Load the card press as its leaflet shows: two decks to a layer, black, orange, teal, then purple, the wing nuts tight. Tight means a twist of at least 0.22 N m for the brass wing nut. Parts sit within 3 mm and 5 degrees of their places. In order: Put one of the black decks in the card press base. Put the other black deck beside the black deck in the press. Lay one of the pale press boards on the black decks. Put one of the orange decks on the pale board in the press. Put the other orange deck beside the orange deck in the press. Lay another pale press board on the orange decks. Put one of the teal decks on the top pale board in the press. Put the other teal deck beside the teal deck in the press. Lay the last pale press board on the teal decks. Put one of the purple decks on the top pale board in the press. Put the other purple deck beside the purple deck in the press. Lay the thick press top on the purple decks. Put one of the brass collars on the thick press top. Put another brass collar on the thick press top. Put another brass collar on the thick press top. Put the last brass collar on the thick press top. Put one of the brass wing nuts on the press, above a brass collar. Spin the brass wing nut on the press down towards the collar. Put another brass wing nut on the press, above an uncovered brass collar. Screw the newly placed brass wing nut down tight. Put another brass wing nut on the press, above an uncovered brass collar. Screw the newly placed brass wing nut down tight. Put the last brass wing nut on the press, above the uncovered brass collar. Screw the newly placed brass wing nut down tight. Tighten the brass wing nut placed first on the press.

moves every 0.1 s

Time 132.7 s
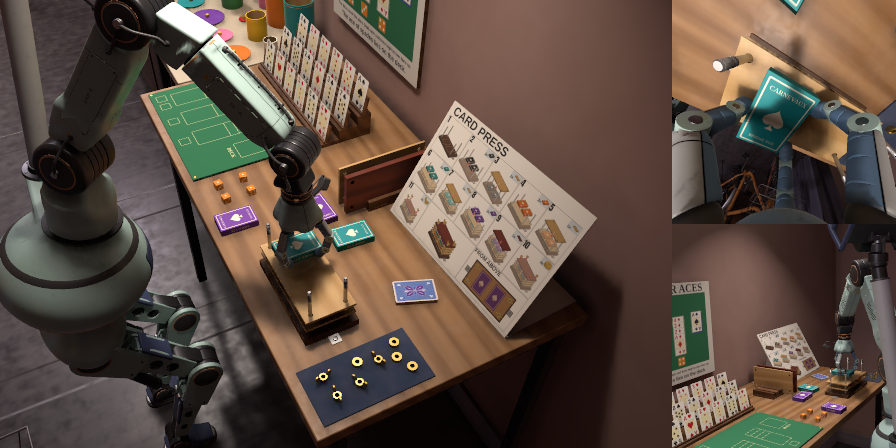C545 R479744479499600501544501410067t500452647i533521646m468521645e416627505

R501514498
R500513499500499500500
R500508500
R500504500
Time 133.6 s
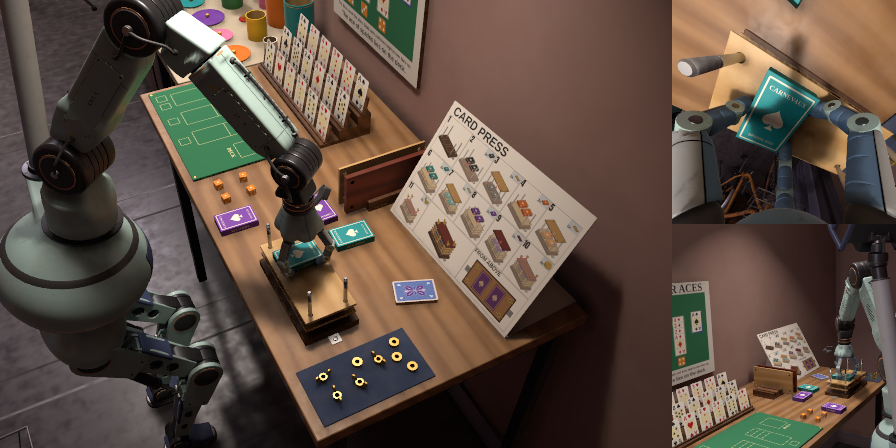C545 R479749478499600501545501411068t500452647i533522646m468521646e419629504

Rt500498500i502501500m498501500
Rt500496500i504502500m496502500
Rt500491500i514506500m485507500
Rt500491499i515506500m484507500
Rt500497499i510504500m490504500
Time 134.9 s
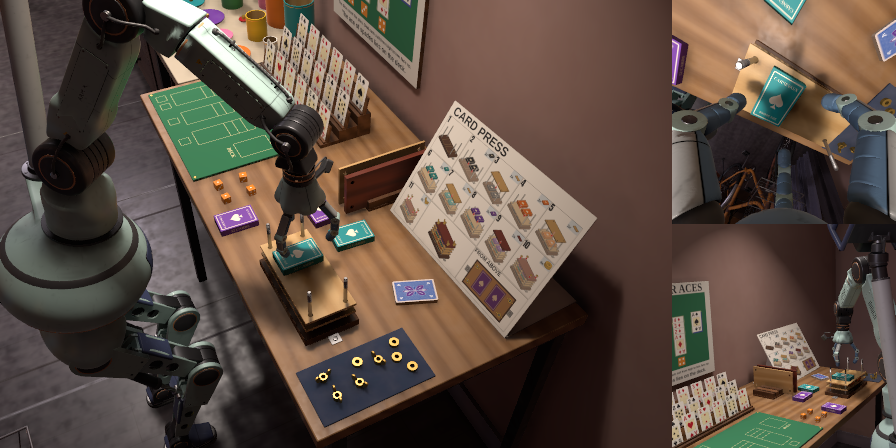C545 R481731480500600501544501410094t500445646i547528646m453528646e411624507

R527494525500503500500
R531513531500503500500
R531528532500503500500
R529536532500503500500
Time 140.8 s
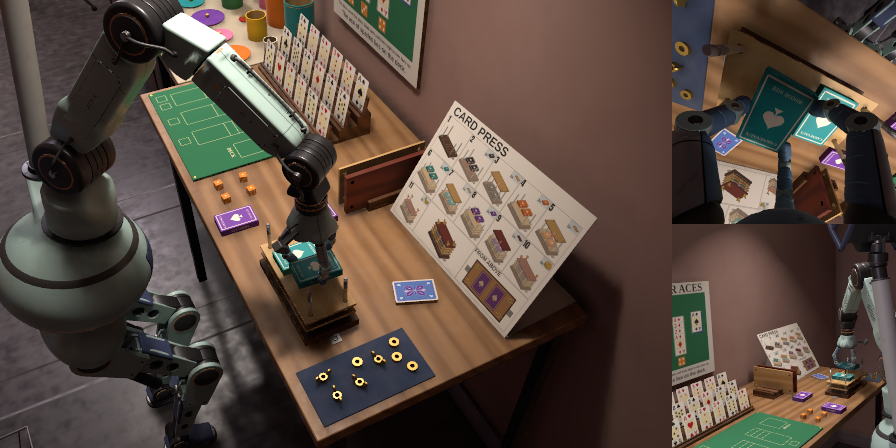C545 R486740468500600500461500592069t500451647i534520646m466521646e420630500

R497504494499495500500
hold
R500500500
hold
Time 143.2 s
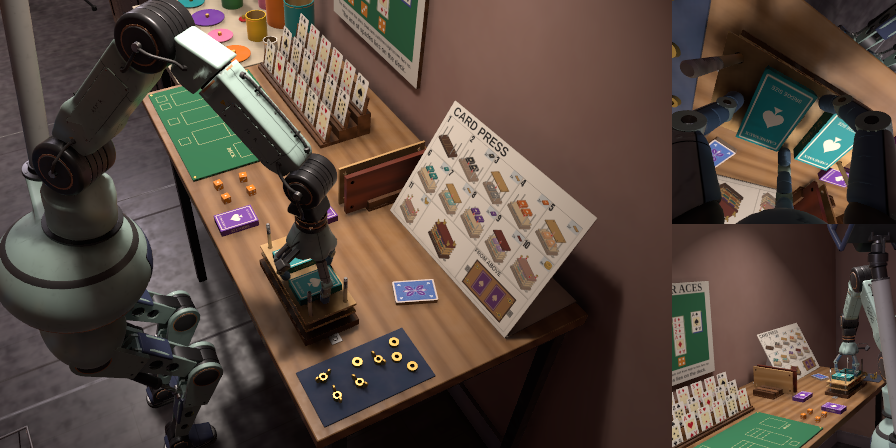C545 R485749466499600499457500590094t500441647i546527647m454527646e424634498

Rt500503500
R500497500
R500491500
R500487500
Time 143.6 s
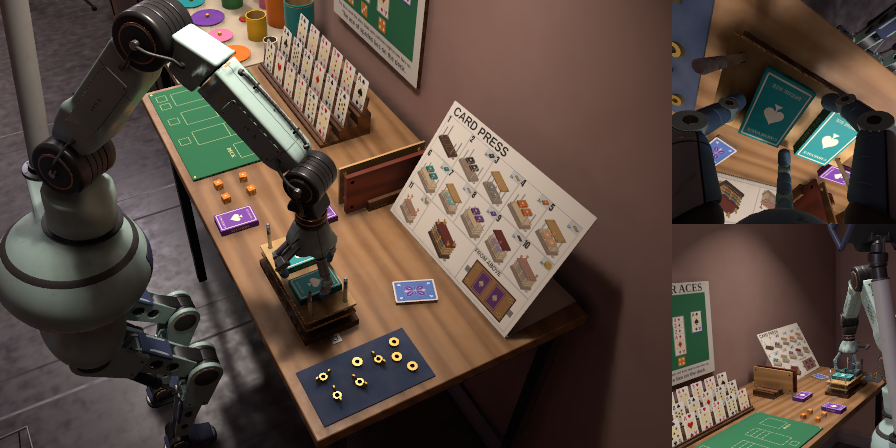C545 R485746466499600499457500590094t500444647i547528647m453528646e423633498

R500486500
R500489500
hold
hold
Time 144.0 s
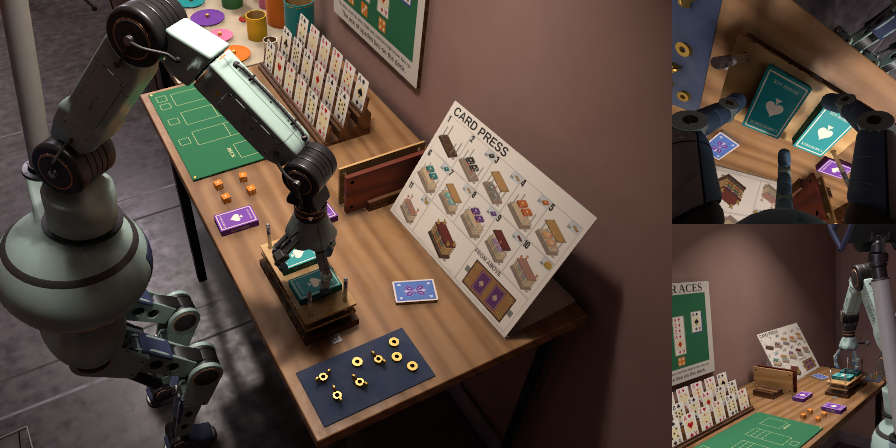C545 R485743466499600499457500590094t500444647i547528647m453528646e421631499

R500500500
hold
R502499503t500512500i490494500m510493500
R504498508
R509495518499500500500t500511499i490494500m510494500
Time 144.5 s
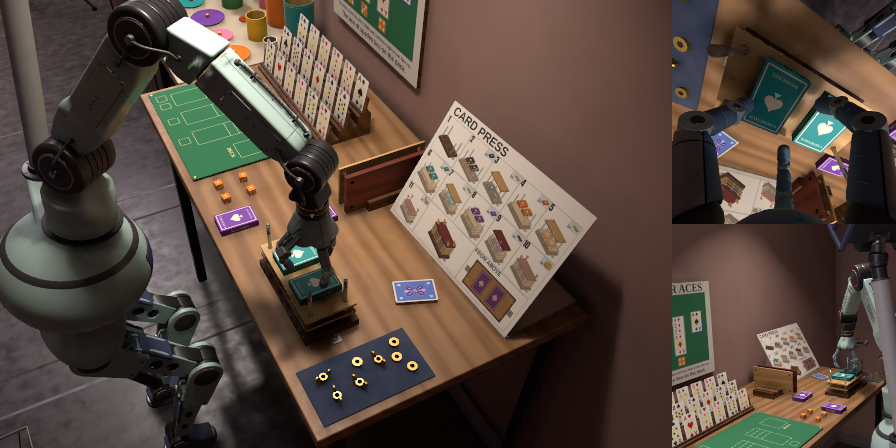C545 R486742468499600499457500590074t500455647i539523647m461522646e422631499

R515492531t500512499i490494500m511494500
R520491541498500499500t500512500i490494500m510494500
R523490546498500499500t500511500i490494500m510494500
R524490548499500499500t500511500i489494500m510494500
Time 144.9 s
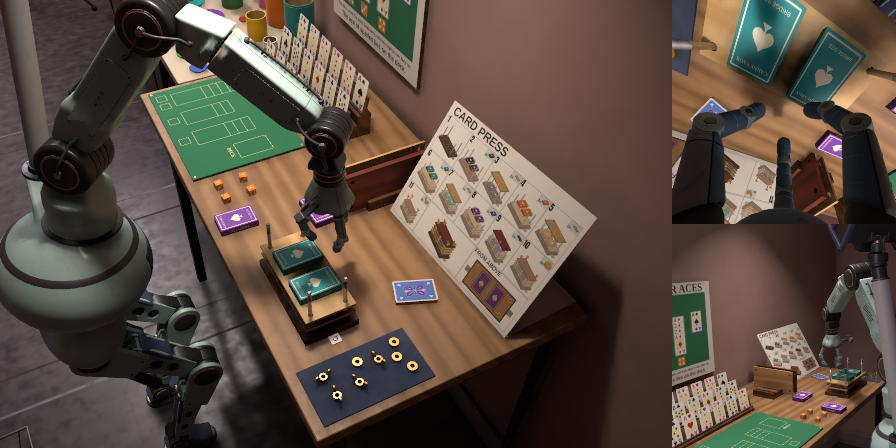C545 R495738486500600496457504590047t500469646i528516647m473515647e422631506

R524491549499500499500t500512500i489494500m510494500
R523492550499499499500t500501499i498498499m502499499
R523493550499499499500t500505498i493496497m507496497
R523494550498500499500t500501500i499499500m501500500
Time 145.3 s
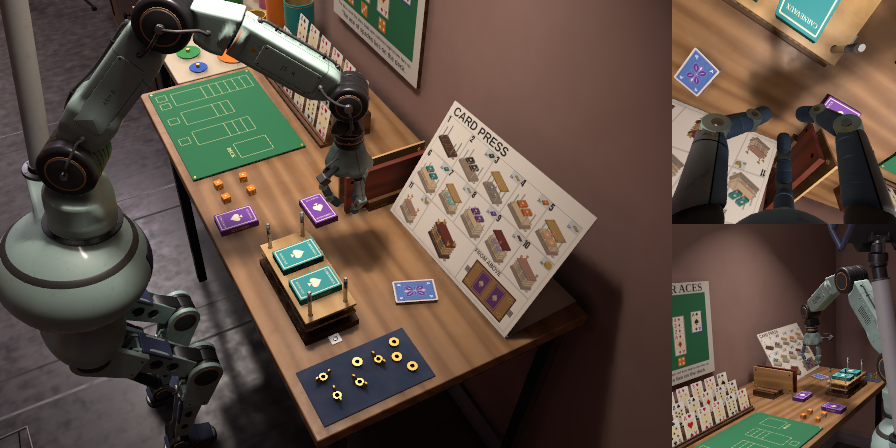C545 R506734508502600494457506590029t500477645i519511645m481511645e426634514

R523494550498500498500t500505500i495497499m505498499
R523494550t500506499i492496498m507496498
R522494550499500499500t500502501i499499501m501499501
R523494549499500499500t500500501i499500500m500500501
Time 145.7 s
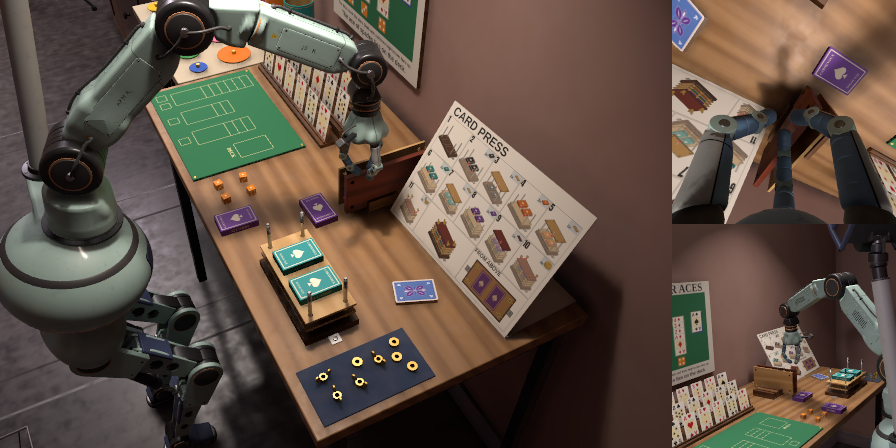C545 R515732530503600491457510590021t500481646i515509645m484509645e431640523

R523495550499500498500t500497501i503502502m496502502
R520498546499499498500t500499500i502501501m499501501
R517501540
R513505529t500501500
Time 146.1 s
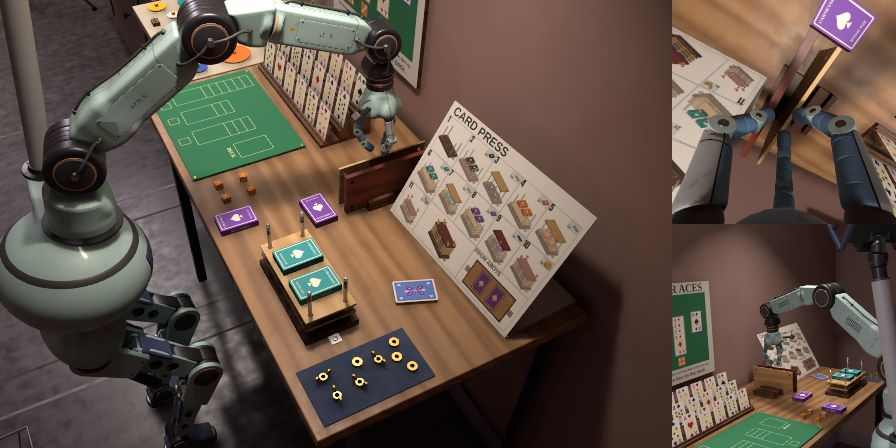C545 R524731549505599489456512589025t500479646i517510646m482510646e438650532

R508507517500500499500
R504506507
R501503502500500500500
hold
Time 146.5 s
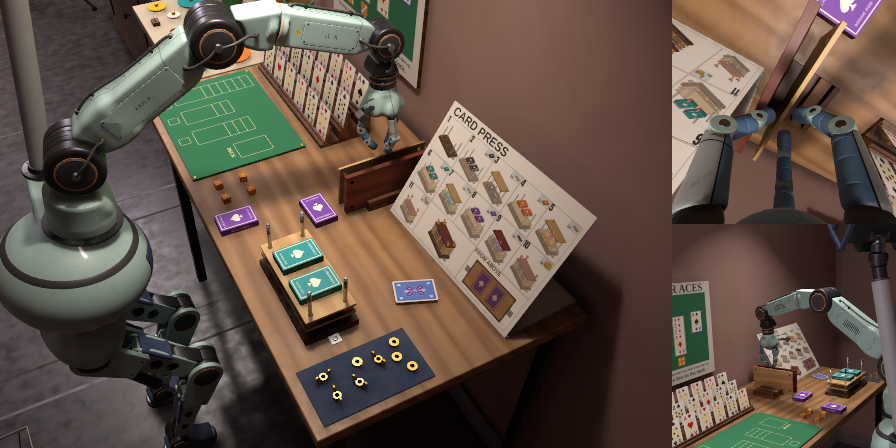C545 R525733552505599489457512589024t500480646i517510646m483510646e440654534

hold
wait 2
R500503501
R500507501
R500512502
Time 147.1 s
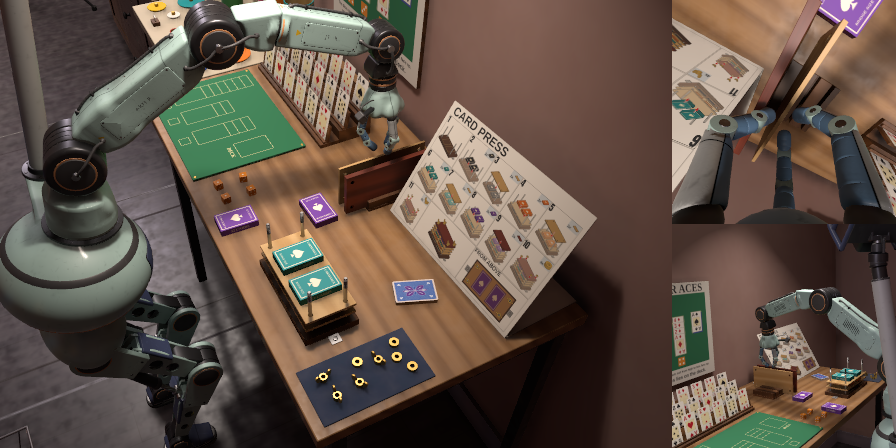C545 R525735552505599489457512589024t500480646i517510646m483510646e440654535

R500516502
R500518502
R500517501
R500512500
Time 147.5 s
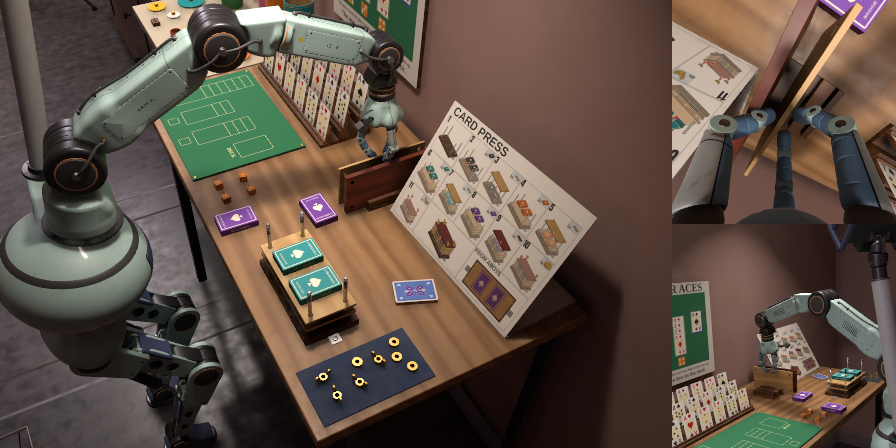C545 R525742553505599489457512589024t500480646i517510646m483510646e442656535

R500508500
hold
hold
hold
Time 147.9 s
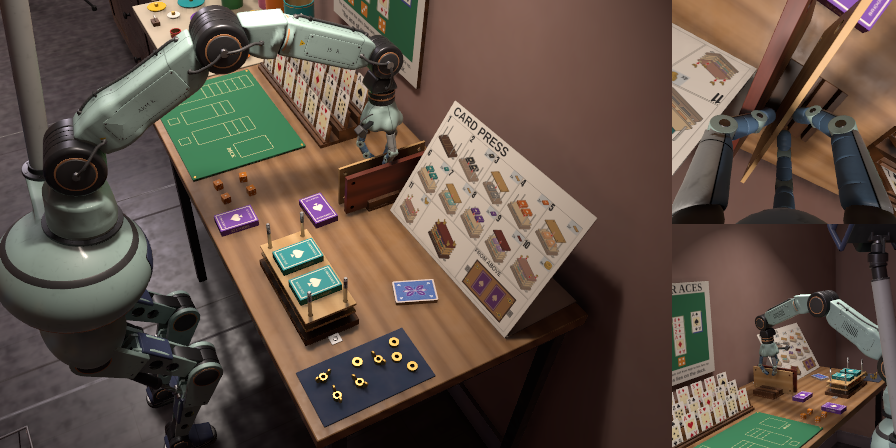C545 R525744553505599489457512589024t500480646i517510646m483510646e442657535

Rt500504500i496498500m504497500
hold
Rt500504500i496498500m504497500
Rt500504500i496497500m505498500
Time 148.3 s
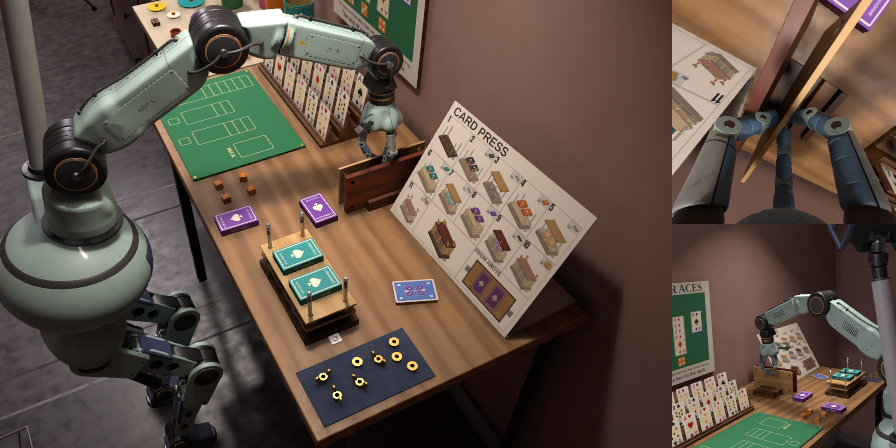C545 R525744553505599489457512589015t500485646i514508647m487507647e442657535

Rt500504500i496497500m505498500
Rt500504500i496497500m505497500
Rt500499500i498499500m505497500
Ri500500499m505496500
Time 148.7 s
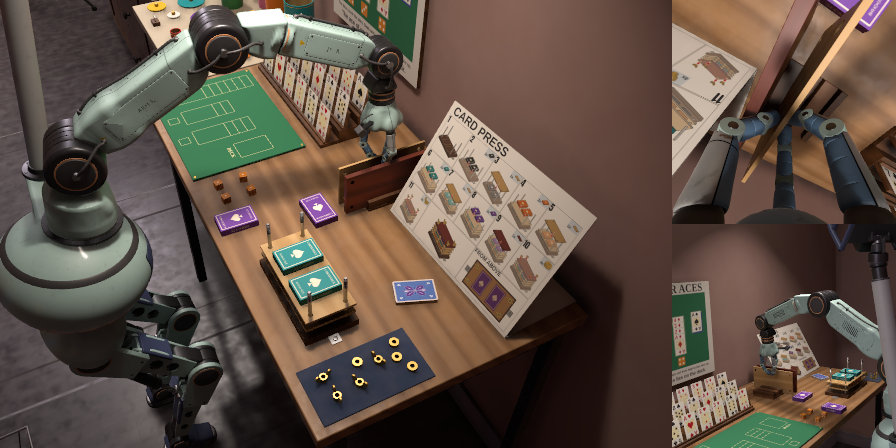C545 R525744553505599489457512589009t500486647i510506647m492506648e442657535

Rm506496499
Rt500513495i486492492m514491491
Rt500524487i474485481m525485478
Rt500531480i467481470m531480466
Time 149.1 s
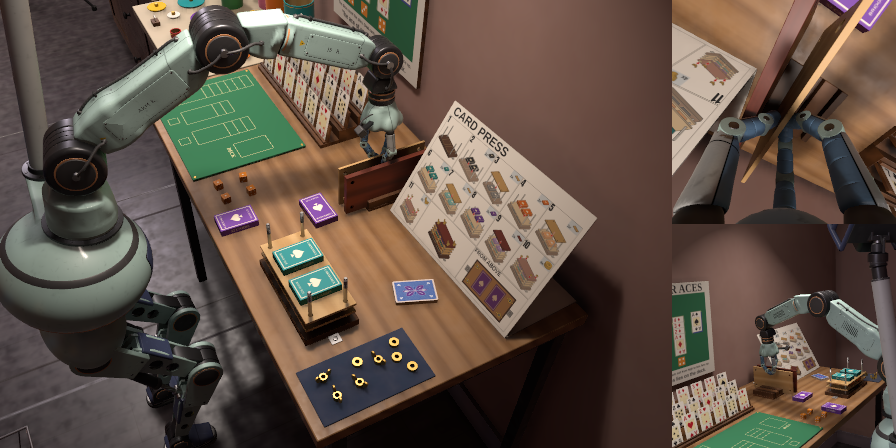C545 R525744553505599489457512589001t500488646i506505644m496504646e442657535

R500497500t500529480m531480467
R500492499
R499483500
R497472501500501499500
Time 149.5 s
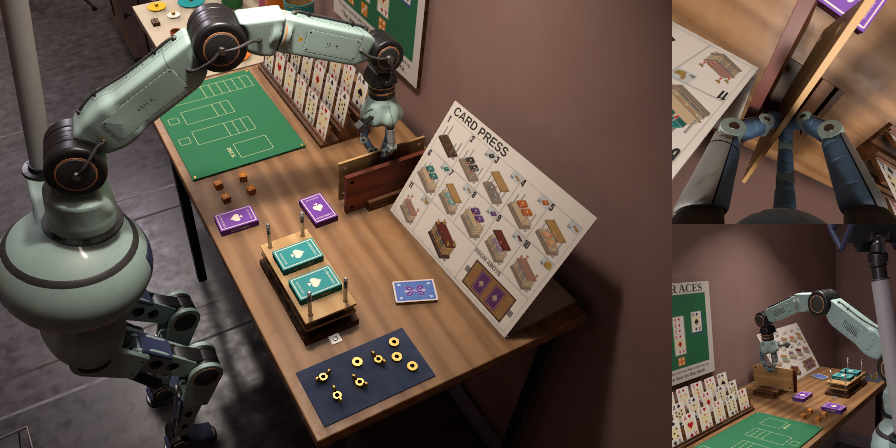C545 R525739553505599489457512589001t500489646i506505644m496505646e441656535

R493461504500503496500
R488454506500506494500
R484451506501510492500
R482454503502516489500
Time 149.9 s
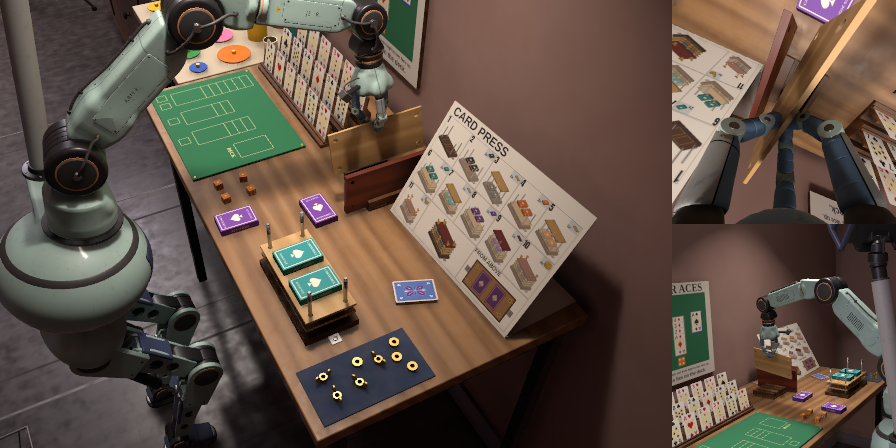C545 R520719555515598490470514594000t500489646i506505644m496505646e432643534

R481463497502521487500
R481474489503525487500
R483484481505528487500
R485492474506530487500
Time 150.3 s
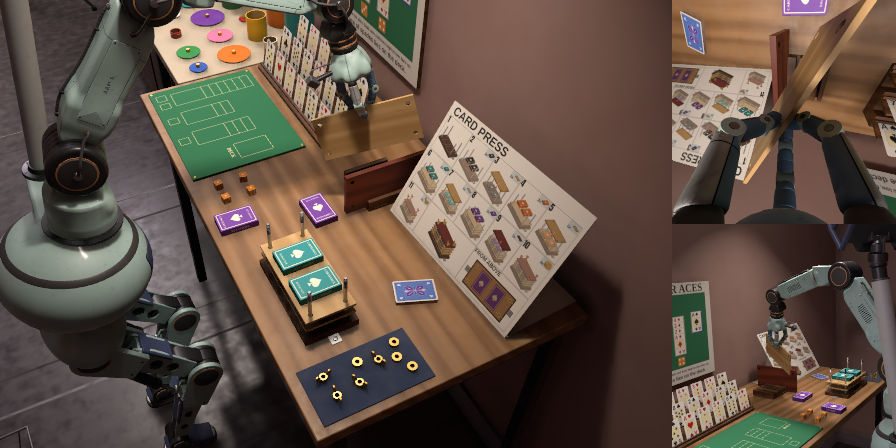C545 R512709549530595487510510599000t500489646i506505644m496505646e416629530

R486496471506530488500
R486498471507529488500
R487499473509529487500
R488499474511529486500
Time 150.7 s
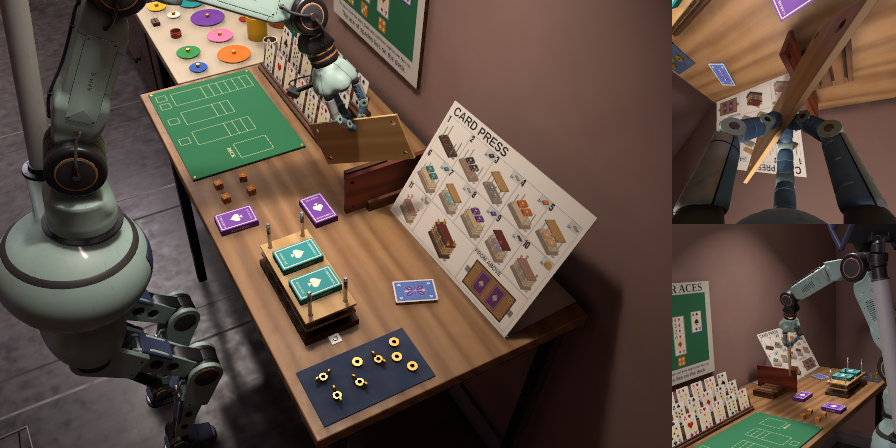C545 R507708537541590484552492585000t500489646i506505644m496505646e404622524

R489499476512527486500
R490499477513527486500
R490499477515527487500
R490500478516525487500
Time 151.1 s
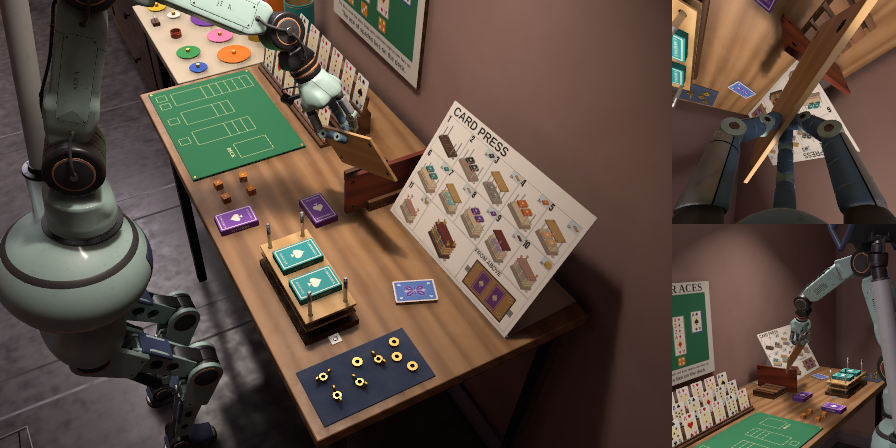C545 R503708527552584484576463554000t500489646i506505644m496505646e395618520

R490500477517524486500
R489499475517522486500
R487501470518518486500
R485505465518513485500
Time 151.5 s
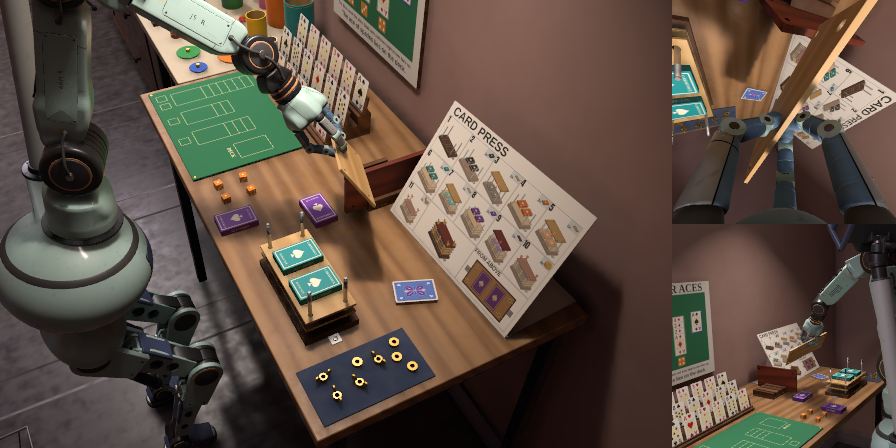C545 R498708515565575488576437517000t500489646i506505644m496505646e385615518

R483509460516509484500
R480512457512504484500
R479514456508499485500
R479515456504494485500
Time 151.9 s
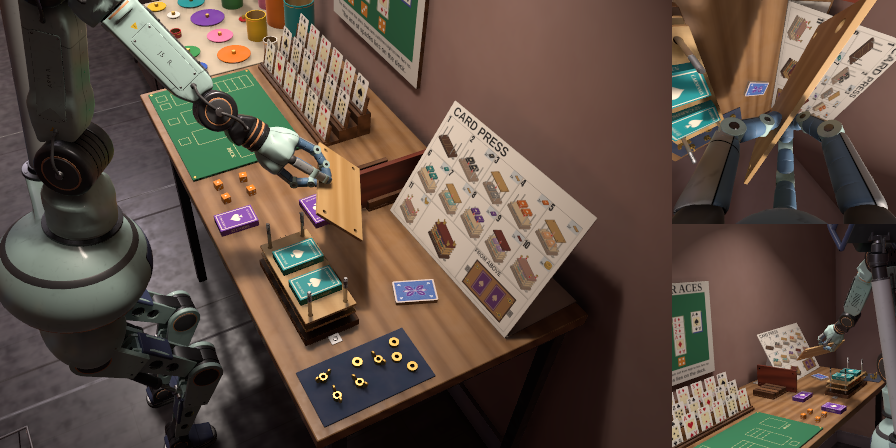C545 R490714497580560499560420503000t500489646i506505644m496505646e380614517

R480517459501490486500
R482517463499487486500
R483518466500485486500
R484518467504485484500
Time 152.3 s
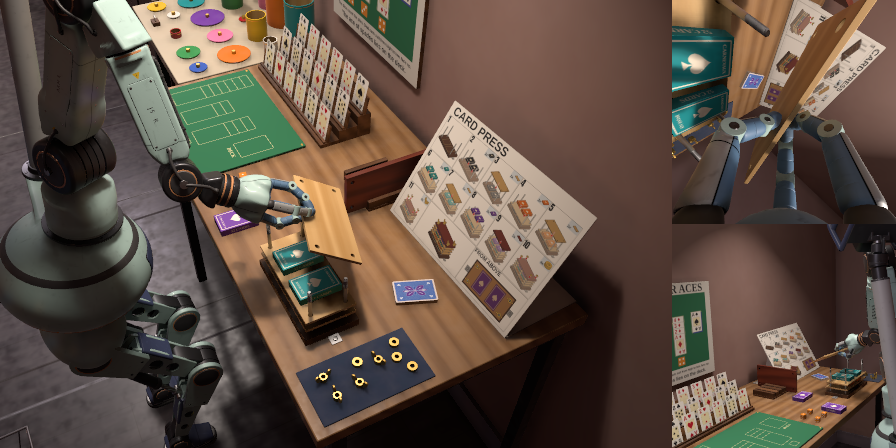C545 R482721482589542517541409511000t500489645i506505644m496505646e396618508

R484516469508485482500
R485515470510485480500
R485515474510487480500
R487515479510490482500
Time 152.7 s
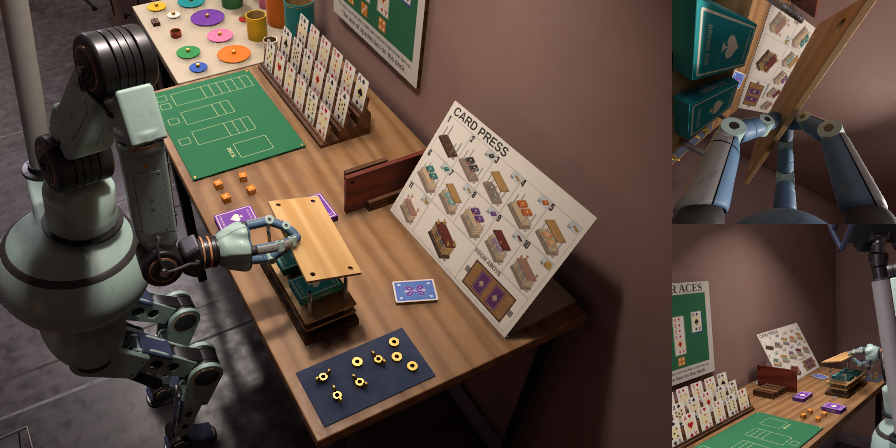C545 R475726470591513539513401502000t500489645i506505644m496505646e413633476

R490513486508493486500
R494510492505496491500
R497507497
hold
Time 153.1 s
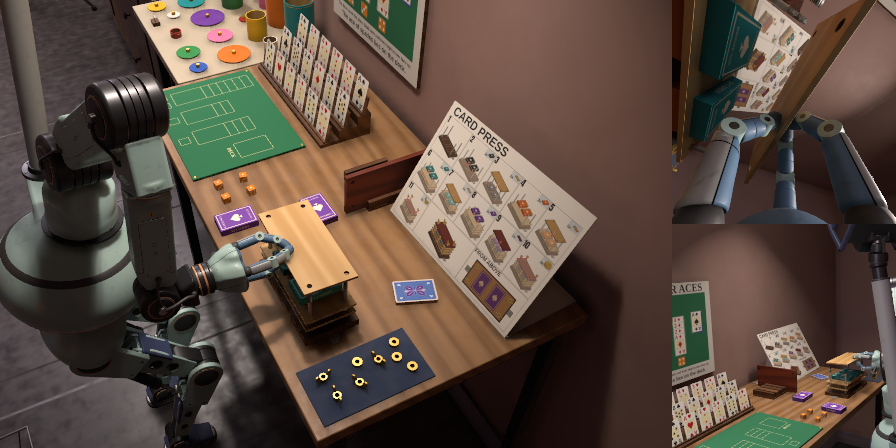C545 R473729467590500544502400496000t500489645i506505644m496505646e418645461

hold
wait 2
R500500500500500499500
hold
hold
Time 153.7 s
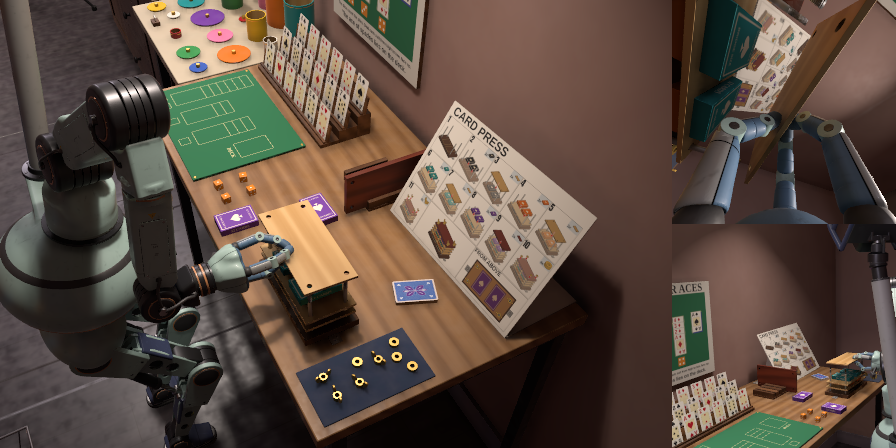C545 R473729467590499544501400496000t500489645i506505644m496505646e418645461

hold
R500501501
R500504501500499500500
R499508502
R499510502500499499500
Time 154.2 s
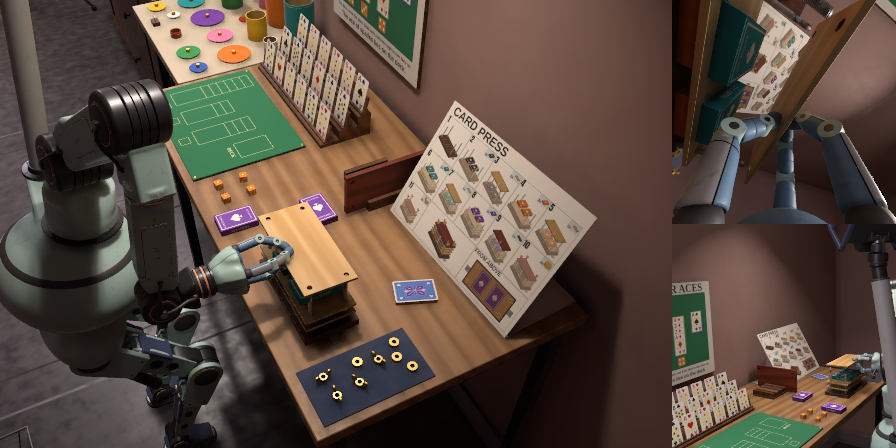C545 R472732468590499544501400496000t500489645i506505644m496505646e419647460

R499510502
R499510501
R500508500
R500505500
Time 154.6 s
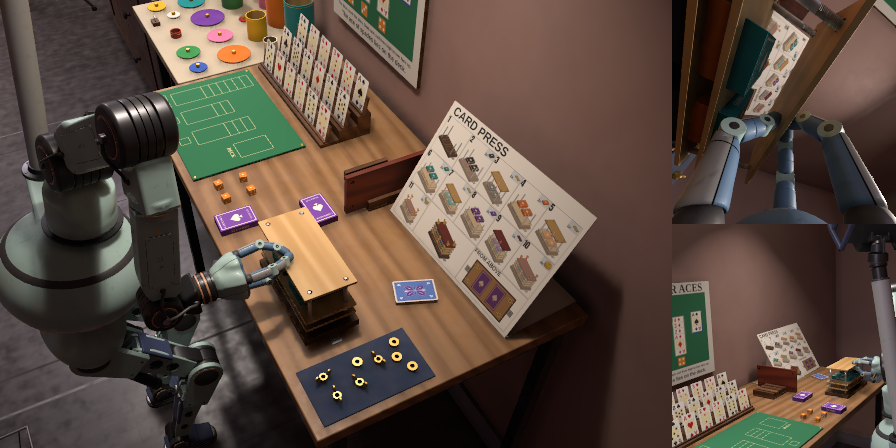C545 R472736468589499545500400496000t500489645i506505644m496505646e421651457

R500503500
hold
hold
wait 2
R500503500
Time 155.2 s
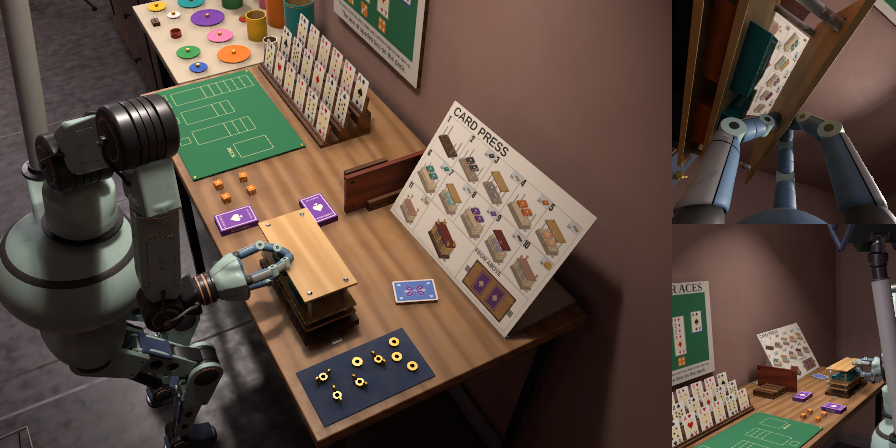C545 R472736468589499545500400496000t500489645i506505644m496505646e421652457

R500507500
R500512500500500501500
R500515500499500503500
R500512500497500506500
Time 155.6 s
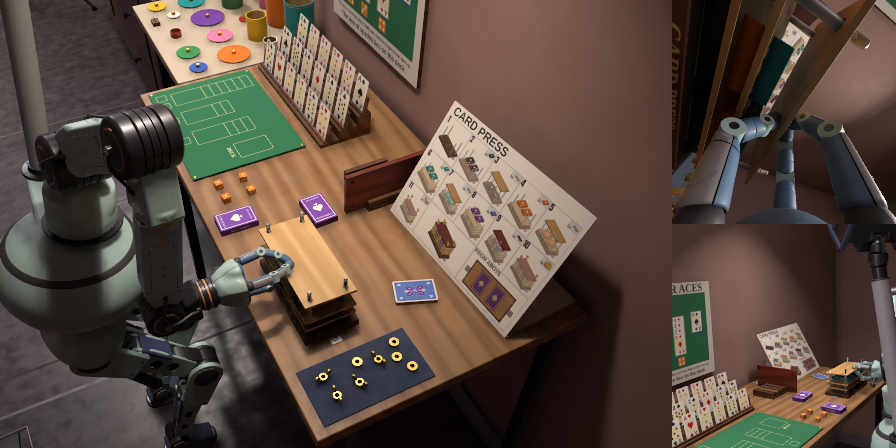C545 R472742468589502545504400497000t500489645i506505644m496505646e423655455

R500506500496500508500
R500503500496500509500
R500502500495500509500
R501502500495500510500
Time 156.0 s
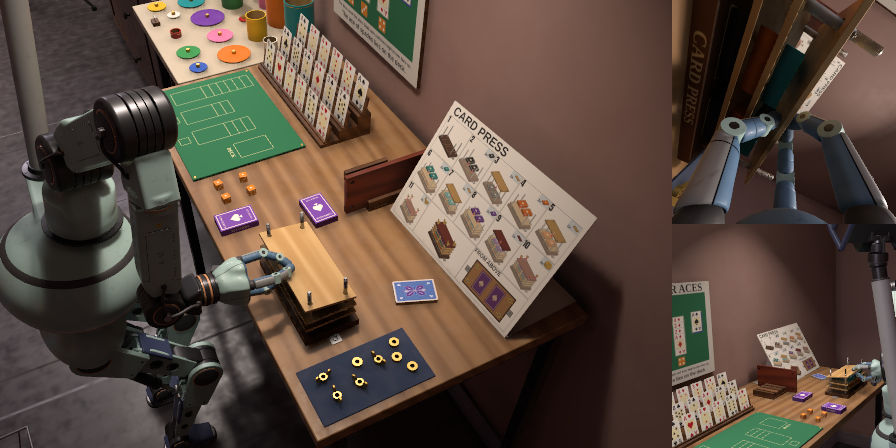C545 R472744468588517544517401504000t500489646i506505644m496505646e421649459

R501503500495500510500
R501503501495500511500
R501503501495500511500
R501502500495500510500
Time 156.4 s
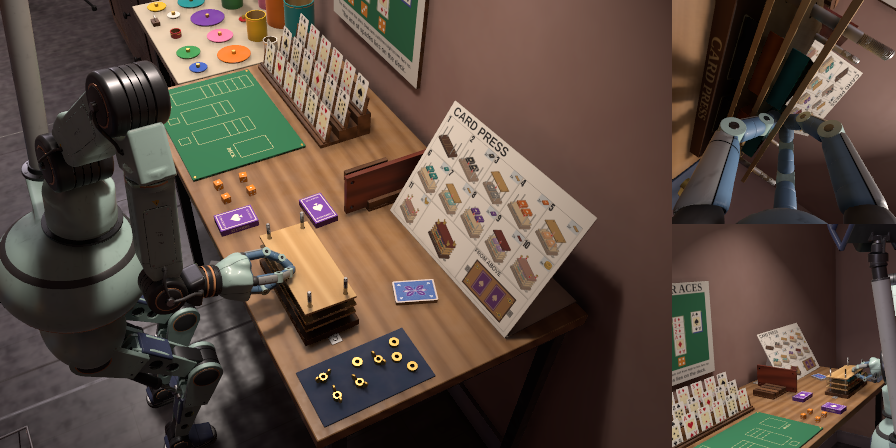C545 R473745468584532543530405511002t500487647i506505644m496505646e418642465

R501502500496501510500
R501503500496501508500t500530479
R501503500497500506500
R501502500
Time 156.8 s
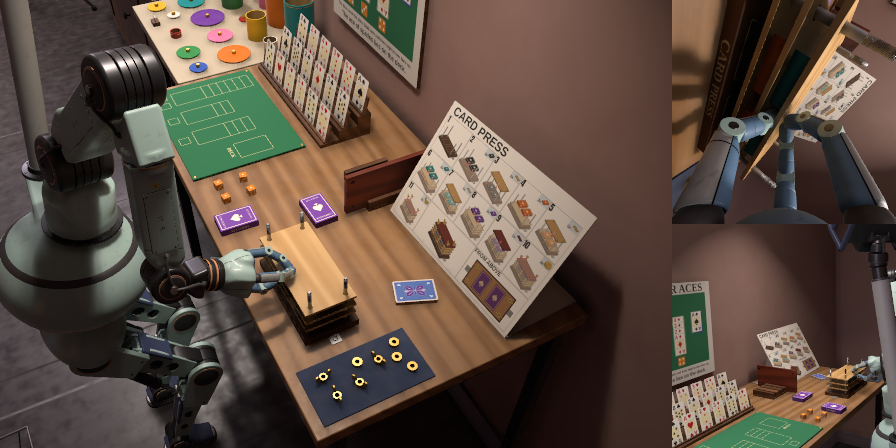C545 R473746468582541541538409515003t500486647i506505644m497505646e417638470

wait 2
Rt500529481i472482475m528481472
Rt500518490i484490489m515488487
Rt500504497i501499500m497498498
Rt500499499i507502503m491502501
hold
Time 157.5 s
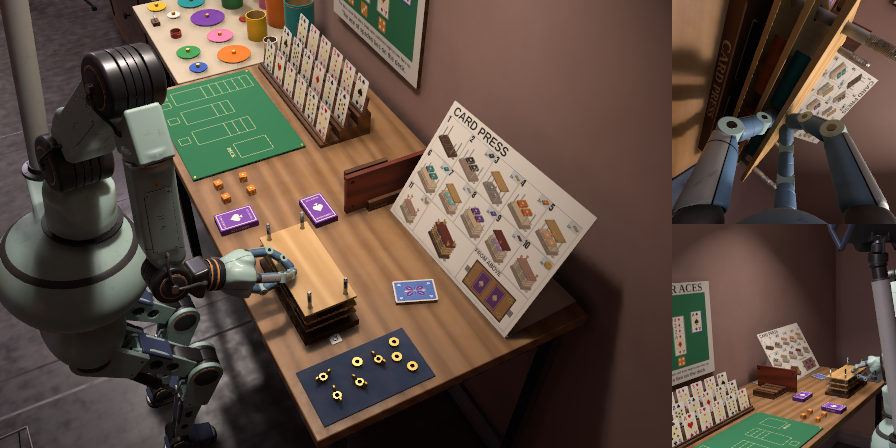C545 R473746468581542541539409515009t500485647i508507645m492508645e416638470

Ri507501502m493500501
R499501500i506500501m494499501
R497501499
R493500497
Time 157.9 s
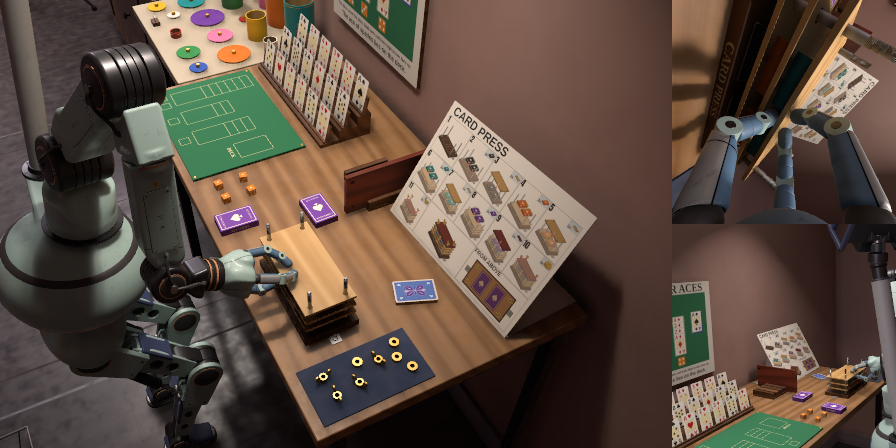C545 R472746468581542541539409515017t500485647i515509647m486510647e416638470

R489500495m498497501
R487499493m499497500
R486497493i499499500m500497500
R488490494i498499500m501497499
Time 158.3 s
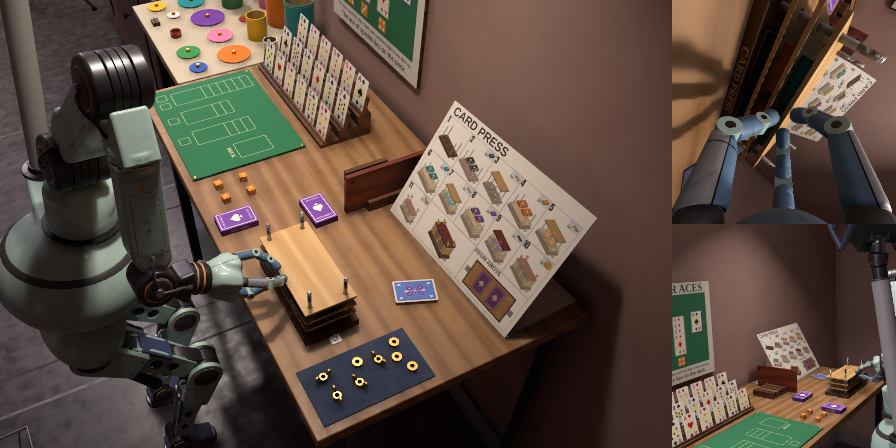C545 R466745465581542541540409515017t500485647i515508647m484507647e413637468

R491480495m502499499
R494477497m502501499
R496482499m502501500
R499490499
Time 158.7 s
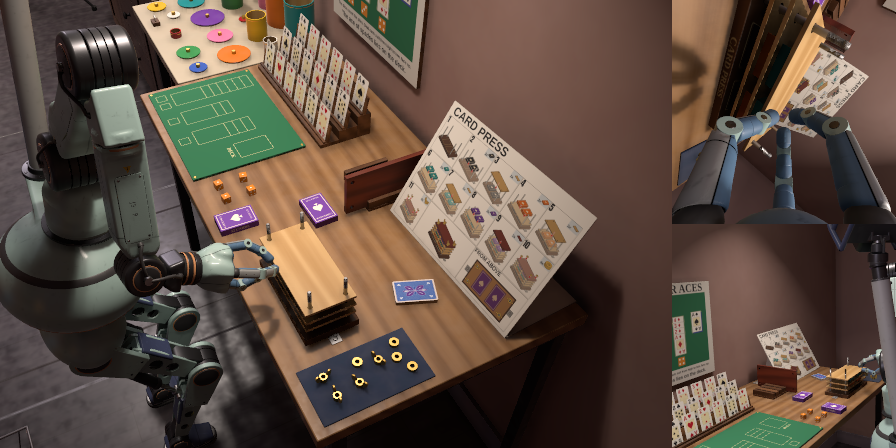C545 R464737464581542541540409515015t500485647i514507647m486507647e407631472

R500496499
hold
hold
R501498501500503501500t500488500i510506500m490506500
